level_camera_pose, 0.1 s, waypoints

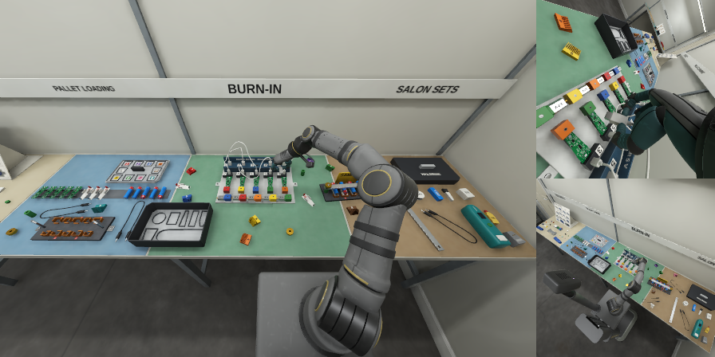R 53 552 555, 1 97 26, -100 2 -5, 5, tips 15 27 90, 20 50 92, 5 38 53. Base. Head 0 48. Camera 698, 0 74 67, 100 0 0
R513638389501597526400502495005t500500500i500500500m500500500 B500500500 E500500

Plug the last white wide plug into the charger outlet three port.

R502635402500586551400500499000t502516492i498486491m500500499 B500501500 E498501
